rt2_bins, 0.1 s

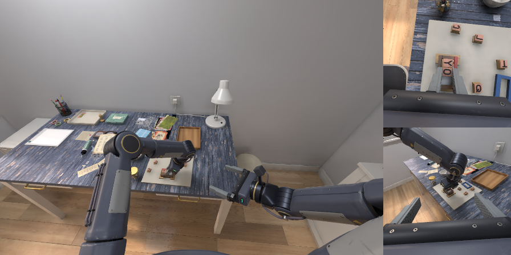R 378 -112 270, 56 76 -33, 79 -61 -6, 110. L 550 138 56, 4 51 -86, 100 -9 0, 19. Camera 58 0 796, 76 1 -65, 1 -100 0

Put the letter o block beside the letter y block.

0 128 128 128 128 128 128 0 128 128 128 128 128 128 183
